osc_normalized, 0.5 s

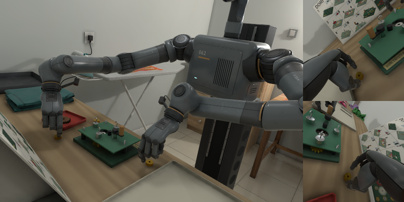R 678 -226 36, 0 0 -100, 34 94 0, 19, tips 17 22 124, 26 70 125, 6 44 75, -13 41 66. L 486 72 35, 0 0 -100, -100 -9 0, 19, tips 17 -22 123, 26 -71 125, 6 -44 75, -13 -40 66. Camera 917 500 426, -65 -69 -32, -75 65 13

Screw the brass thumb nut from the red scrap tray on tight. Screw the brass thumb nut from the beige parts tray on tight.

[-0.008, -0.002, -0.071, 0.000, 0.000, 0.000, 0.63, 0.000, -0.011, 0.006, 0.006, 0.010, 0.006, 0.000, 0.000, 0.000, 0.000, 0.000, 0.000, -0.009, -0.010, -0.067, 0.000, 0.000, 0.000, 0.62, 0.000, 0.000, 0.000, 0.000, 0.000, 0.000, 0.000, 0.000, 0.000, 0.000, 0.000, 0.000]
